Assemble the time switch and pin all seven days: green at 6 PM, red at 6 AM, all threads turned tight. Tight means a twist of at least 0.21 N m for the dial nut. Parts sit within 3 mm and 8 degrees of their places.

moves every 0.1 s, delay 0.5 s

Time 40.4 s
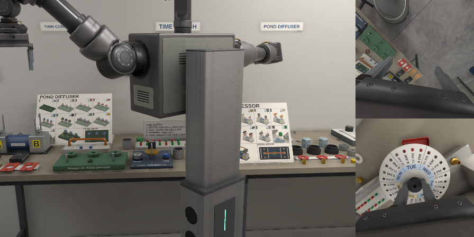C513 R560608706501600500593500463033e611521680 L352531557500600500423500436110e384454502

R441497491500510500500e441492519
R444499486500509500500e444497515
R444499481500509501500e443498511
R448502473500509501500e443494507
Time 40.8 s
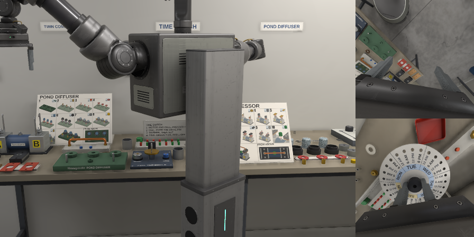C513 R536605703500600500588500452033e591517693 L352531556500600500423500436110e384454503

R451503466500509500500e442492504
R457503460500509500500e444495500
R461504455500509500500e445500497
R466505452500509501500
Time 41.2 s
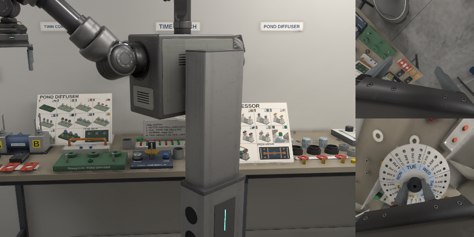C513 R511604699501600500580499440033e567513701 L351531556500600500423500436110e384454503

R468505450500509501500
R471506449499510500500
R472507449499510500500
R471508448500509500500e443510479
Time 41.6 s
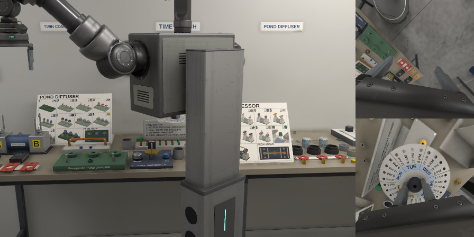C513 R491605686500600500572500430033e543511703 L351531557500600500423500436110e384454502

R473511449500509500500e444511475
R479516460500509500500e457515479
R486521471499509500500e472521484
R494521486500508501500e486520491
